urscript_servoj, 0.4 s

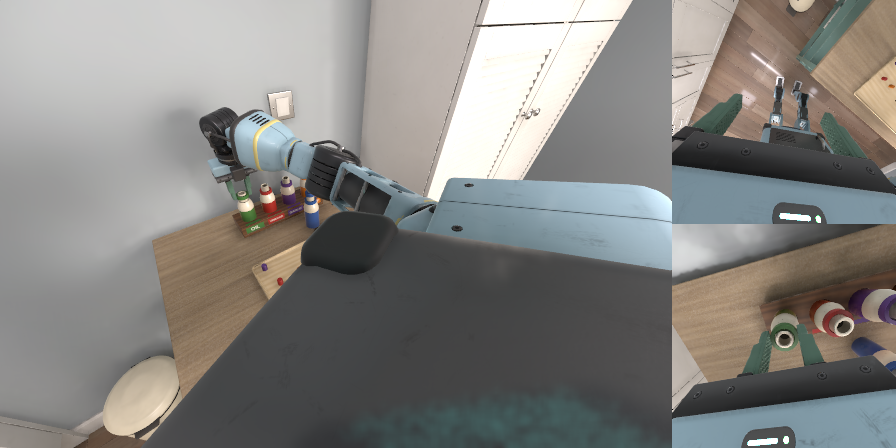R joints 90 37 -57 47 -119 93 29, 637 -443 1016, 13 -6 -99, -41 -91 1, 36. L joints 125 32 -69 110 120 -113 87, 341 132 1274, 0 0 -100, 0 -100 0, 110. Torso joints 491. Base. Head -60 42. Camera 90 -72 1421, 37 -64 -67, -87 -50 0
servoj([1.5743, 0.6419, -0.9971, 0.8290, -2.0822, 1.6209, 0.5098]) # right
rq_move(172) # right
servoj([2.1804, 0.5669, -1.1972, 1.9123, 2.0924, -1.9697, 1.5150]) # left
rq_move(0) # left
set_torso([0.491])
set_base([0.000, 0.000, 0.0000])
set_head([-1.0489, 0.7320])

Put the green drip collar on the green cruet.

servoj([1.5569, 0.6416, -0.9990, 0.8269, -2.0826, 1.6013, 0.5096]) # right
rq_move(255) # right
